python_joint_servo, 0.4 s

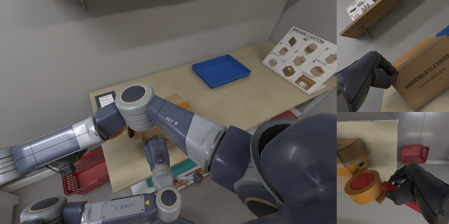R joints -27 80 -93 56 50 -101 -54, 496 88 258, 73 -63 -26, -15 22 -96, 17, tips 17 28 125, 23 62 127, 4 56 125, -12 51 119, -27 54 108. L joints -7 39 -102 95 -39 -93 94, 375 -144 197, 62 -17 -77, -74 20 -64, 0, tips 14 -43 122, 22 -51 126, 4 -51 125, -12 -51 122, -28 -53 110. Torso joints 746. Base. Head -29 51. Camera 102 -35 752, 56 -30 -77, -48 -88 0
right.servo_j([-0.466, 1.394, -1.627, 0.974, 0.876, -1.763, -0.951])
right.gripper.move(0.017)
right.move_thumb(0.017, 0.028, 0.125)
right.move_index(0.023, 0.062, 0.127)
right.move_middle(0.004, 0.056, 0.125)
right.move_ring(-0.012, 0.051, 0.119)
right.move_little(-0.027, 0.054, 0.108)
left.servo_j([-0.116, 0.676, -1.773, 1.658, -0.683, -1.621, 1.642])
left.gripper.move(0.000)
left.move_thumb(0.014, -0.043, 0.122)
left.move_index(0.022, -0.051, 0.126)
left.move_middle(0.004, -0.051, 0.125)
left.move_ring(-0.012, -0.051, 0.122)
left.move_little(-0.028, -0.053, 0.110)
torso.move(0.746)
base.move(0.000, 0.000, 0.000)
head.move(-0.498, 0.882)

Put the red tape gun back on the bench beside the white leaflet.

right.servo_j([-0.447, 1.406, -1.594, 1.002, 0.862, -1.788, -0.835])
right.gripper.move(0.001)
right.move_thumb(0.016, 0.065, 0.108)
right.move_index(0.020, 0.035, 0.115)
right.move_middle(0.005, 0.048, 0.121)
right.move_ring(-0.012, 0.049, 0.119)
left.move_thumb(0.014, -0.045, 0.122)
left.move_index(0.022, -0.050, 0.126)
left.move_middle(0.004, -0.050, 0.125)
